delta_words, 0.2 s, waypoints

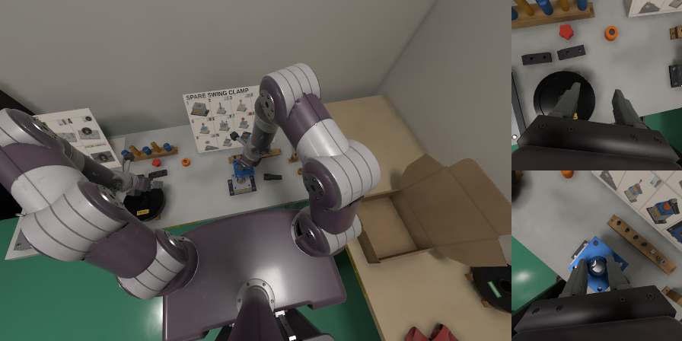R -56 711 398, -32 93 18, 48 -1 88, 35. L -422 721 311, 6 92 38, 99 0 -15, 60. Base. Camera 885, 0 89 46, 100 0 0

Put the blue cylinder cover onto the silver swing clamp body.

R left 15 down 58 near 26 ccw 1 close 35 L right 0 tipaway 0 B500500500
